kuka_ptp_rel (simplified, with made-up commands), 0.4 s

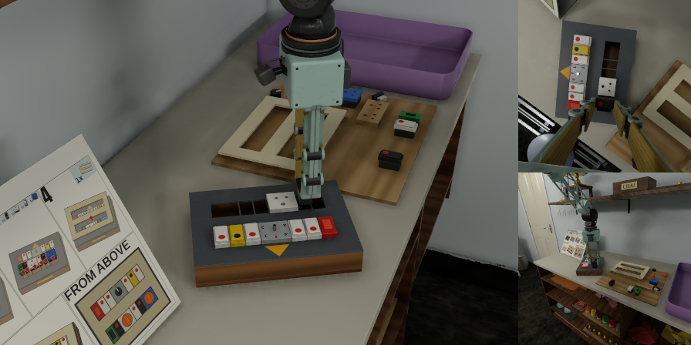R joints -2 54 82 0 44 -29, 939 29 102, -1 0 -100, 52 -86 0, 45. Torso joints 176. Base. Camera 614 936 758, 35 -75 -56, -91 -41 -1

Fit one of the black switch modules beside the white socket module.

PTP_REL {A1 0.16, A2 0.26, A3 0.39, A4 0.52, A5 -1.25, A6 -1.05}
GRIP(36.1)
